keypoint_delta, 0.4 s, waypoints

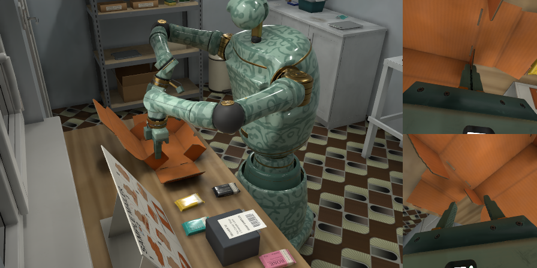R -204 707 1365, -32 93 -16, -5 -18 -98, 63. L -162 757 1134, -6 100 -3, 39 0 -92, 2. Base. Camera 827, 0 51 86, 100 1 0

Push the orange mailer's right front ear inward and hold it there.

R508491504550510512497507508 L520505509475497494478497486 B500500500
